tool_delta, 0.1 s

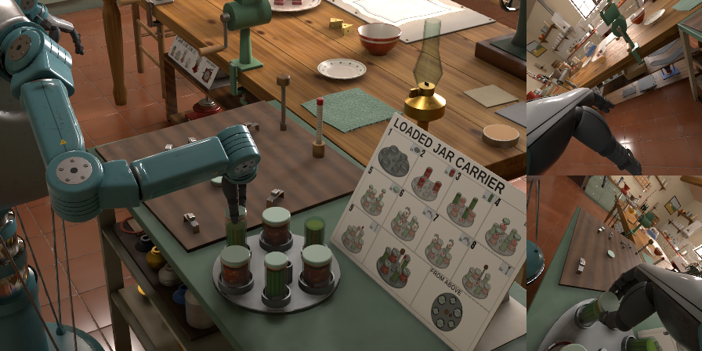R -65 914 1373, 0 100 0, 4 0 100, 35, tips 15 22 124, 22 73 125, 4 71 125. L -548 898 2104, 0 100 0, -55 0 -83, 96, tips 15 12 123, 21 -106 124, 4 -106 125. Base. Camera 1036, -1 52 85, 100 1 0

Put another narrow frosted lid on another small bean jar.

R499499505500500500485t502530490i499480494m501489496 L500500500
